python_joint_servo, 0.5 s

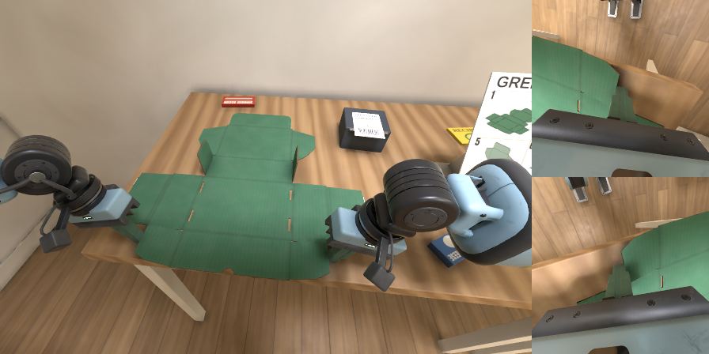R joints 95 49 -76 131 78 -80 85, 382 -128 874, 3 29 -96, 9 95 29, 0. L joints 109 68 -90 120 -84 73 -136, 419 267 874, -3 -29 -96, 10 95 -29, 0. Torso joints 397. Base. Head 1 47. Camera 196 1 1300, 68 1 -74, 1 -100 0
right.servo_j([1.664, 0.854, -1.334, 2.286, 1.361, -1.395, 1.485])
right.gripper.move(0.000)
left.servo_j([1.900, 1.190, -1.572, 2.093, -1.473, 1.270, -2.379])
left.gripper.move(0.000)
torso.move(0.397)
base.move(0.000, 0.000, 0.000)
head.move(0.010, 0.828)

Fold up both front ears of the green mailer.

right.servo_j([1.594, 0.921, -1.231, 2.316, 1.423, -1.172, 1.412])
left.servo_j([1.870, 1.239, -1.515, 2.067, -1.219, 1.142, -2.534])
head.move(0.012, 0.829)
